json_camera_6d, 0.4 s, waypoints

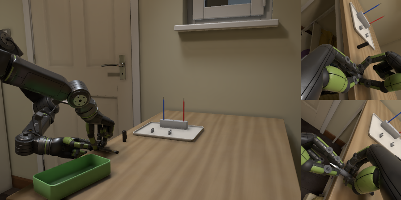R -178 156 897, 1 98 18, 44 -16 89, 6, tips 16 35 124, 24 57 124, 7 56 125, -10 43 56, -22 42 51. L -211 162 912, 88 6 -47, -46 -12 -88, 0, tips 17 -38 124, 25 -55 127, 6 -50 125, -10 -42 58, -22 -41 52. Base. Camera 317, -2 -99 -17
{"right": {"position": [-0.178, 0.156, 0.897], "rotation": [-0.900, -0.069, 0.430, 0.435, -0.164, 0.885], "gripper": 0.006, "thumb": [0.016, 0.035, 0.124], "index": [0.024, 0.057, 0.124], "middle": [0.007, 0.056, 0.125], "ring": [-0.010, 0.043, 0.056], "little": [-0.022, 0.042, 0.051]}, "left": {"position": [-0.211, 0.162, 0.912], "rotation": [0.105, -0.991, 0.077, -0.465, -0.118, -0.878], "gripper": 0.000, "thumb": [0.017, -0.038, 0.124], "index": [0.025, -0.055, 0.127], "middle": [0.006, -0.050, 0.125], "ring": [-0.010, -0.042, 0.058], "little": [-0.022, -0.041, 0.052]}, "base": [0.000, 0.000, 0.000]}

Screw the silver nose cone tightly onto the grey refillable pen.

{"right": {"position": [-0.180, 0.168, 0.897], "rotation": [-0.902, -0.070, 0.426, 0.431, -0.160, 0.888], "gripper": 0.000, "thumb": [0.018, 0.066, 0.111], "index": [0.021, 0.044, 0.119], "middle": [0.005, 0.043, 0.118], "ring": [-0.010, 0.043, 0.056], "little": [-0.022, 0.042, 0.051]}, "left": {"position": [-0.210, 0.161, 0.912], "rotation": [0.104, -0.991, 0.078, -0.465, -0.118, -0.877], "gripper": 0.022, "thumb": [0.016, -0.029, 0.124], "index": [0.024, -0.067, 0.125], "middle": [0.006, -0.067, 0.125], "ring": [-0.010, -0.042, 0.060], "little": [-0.022, -0.040, 0.055]}, "base": [0.000, 0.000, 0.000]}
